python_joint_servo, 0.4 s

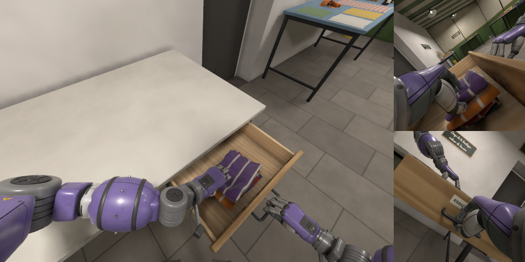R joints 33 72 -84 96 -124 -52 166, 282 -252 688, 47 40 -79, 60 51 62, 0, tips 16 44 122, 24 52 124, 4 50 122, -13 52 122. L joints 68 33 -99 114 -23 -43 74, 356 -84 735, 26 -31 -92, -59 70 -40, 33, tips 15 -23 124, 21 -71 125, 4 -71 125, -12 -71 122. Torso joints 407. Base. Head 0 52. Camera 171 0 1279, 62 0 -79, 0 -100 0
right.servo_j([0.569, 1.265, -1.459, 1.675, -2.161, -0.911, 2.904])
right.gripper.move(0.000)
right.move_thumb(0.016, 0.044, 0.122)
right.move_index(0.024, 0.052, 0.124)
right.move_middle(0.004, 0.050, 0.122)
right.move_ring(-0.013, 0.052, 0.122)
left.servo_j([1.186, 0.571, -1.729, 1.998, -0.406, -0.742, 1.290])
left.gripper.move(0.033)
left.move_thumb(0.015, -0.023, 0.124)
left.move_index(0.021, -0.071, 0.125)
left.move_middle(0.004, -0.071, 0.125)
left.move_ring(-0.012, -0.071, 0.122)
torso.move(0.407)
base.move(0.000, 0.000, 0.000)
head.move(0.000, 0.907)

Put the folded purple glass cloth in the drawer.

right.servo_j([0.564, 1.281, -1.458, 1.694, -2.155, -0.913, 2.897])
right.move_thumb(0.020, 0.073, 0.106)
right.move_index(0.020, 0.038, 0.117)
right.move_middle(0.004, 0.047, 0.120)
right.move_ring(-0.012, 0.047, 0.120)
left.servo_j([1.243, 0.565, -1.770, 2.031, -0.312, -0.798, 1.261])
left.gripper.move(0.045)
left.move_thumb(0.015, -0.017, 0.124)
left.move_index(0.021, -0.076, 0.125)
left.move_middle(0.004, -0.076, 0.125)
left.move_ring(-0.012, -0.076, 0.121)
head.move(0.000, 0.909)
